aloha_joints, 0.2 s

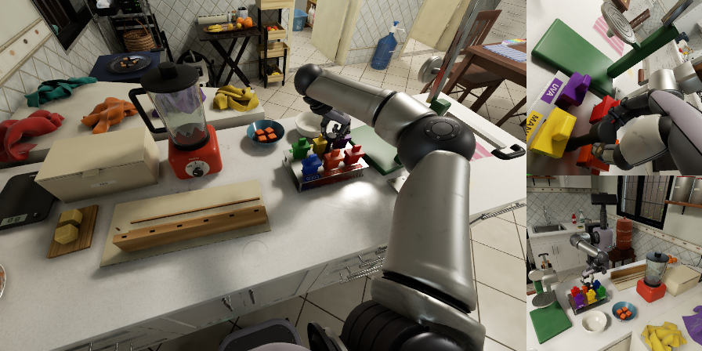R joints 115 43 58 69 -98 -107 125, 541 -361 151, 0 -1 -100, -32 -95 1, 24, tips 12 20 104, 21 56 106, 5 56 106, -8 36 47. Torso joints 805. Base. Head -16 50. Camera 124 -24 563, 61 -18 -77, -28 -96 0
[2.009, 0.751, 1.010, 1.199, -1.716, -1.865, 2.182, 0.29, 0.012, 0.020, 0.104, 0.021, 0.056, 0.106, 0.005, 0.056, 0.106, -0.008, 0.036, 0.047, 0.805, 0.000, 0.000, 0.000, -0.283, 0.880]

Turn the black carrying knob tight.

[2.004, 0.738, 1.008, 1.184, -1.709, -1.869, 2.180, 0.11, 0.014, 0.024, 0.103, 0.020, 0.052, 0.105, 0.005, 0.052, 0.105, -0.008, 0.036, 0.047, 0.805, 0.000, 0.000, 0.000, -0.282, 0.879]
